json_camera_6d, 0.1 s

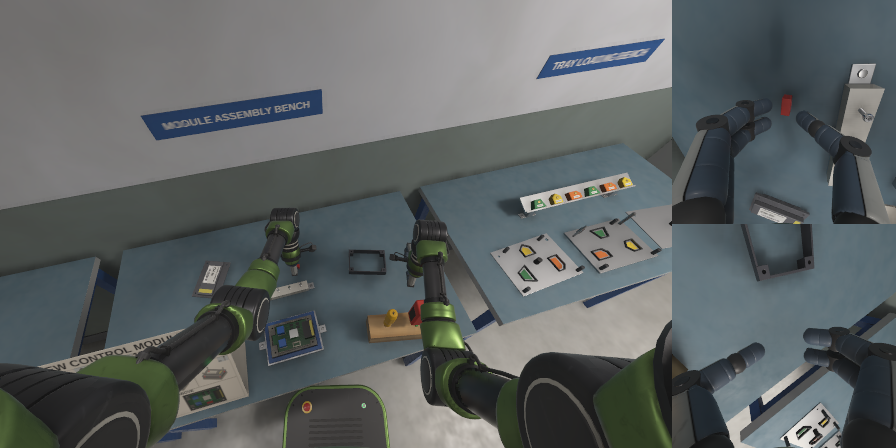R 249 142 952, 2 21 98, 12 -97 20, 38, tips 0 -28 129, 12 27 131, -12 27 131. L -151 144 1020, -2 42 91, 13 90 -42, 26, tips 0 22 145, 12 -21 147, -12 -21 146. Base. Camera 968, 0 -58 -82
{"right": {"position": [0.249, 0.142, 0.952], "rotation": [-0.992, -0.116, 0.047, 0.123, -0.971, 0.205], "gripper": 0.038, "thumb": [0.000, -0.028, 0.129], "index": [0.012, 0.027, 0.131], "middle": [-0.012, 0.027, 0.131]}, "left": {"position": [-0.151, 0.144, 1.020], "rotation": [0.991, -0.110, 0.075, 0.131, 0.900, -0.416], "gripper": 0.026, "thumb": [0.000, 0.022, 0.145], "index": [0.012, -0.021, 0.147], "middle": [-0.012, -0.021, 0.146]}, "base": [0.000, 0.000, 0.000]}

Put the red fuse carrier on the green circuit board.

{"right": {"position": [0.249, 0.141, 0.952], "rotation": [-0.992, -0.116, 0.047, 0.123, -0.971, 0.205], "gripper": 0.038, "thumb": [0.000, -0.028, 0.130], "index": [0.012, 0.027, 0.131], "middle": [-0.012, 0.027, 0.131]}, "left": {"position": [-0.151, 0.146, 1.026], "rotation": [0.991, -0.110, 0.075, 0.131, 0.900, -0.416], "gripper": 0.026, "thumb": [0.000, 0.022, 0.145], "index": [0.012, -0.021, 0.146], "middle": [-0.012, -0.021, 0.146]}, "base": [0.000, 0.000, 0.000]}
